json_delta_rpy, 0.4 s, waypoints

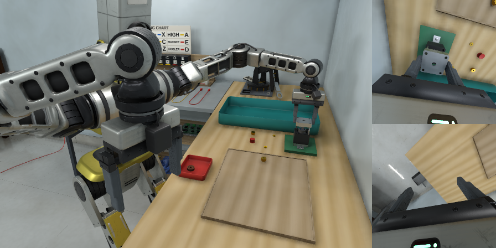R 462 -257 1099, 0 0 -100, 0 100 0, 110. L 417 560 920, 0 0 -100, -91 -41 0, 57. Base. Camera 758 -473 1369, -63 65 -42, 73 68 -3

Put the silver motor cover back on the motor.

{"right": {"position": {"x": -0.1, "y": -0.1, "z": 0.0}}, "left": {"position": {"x": -0.5, "y": 0.0, "z": -7.0}, "grip": 0.42}}
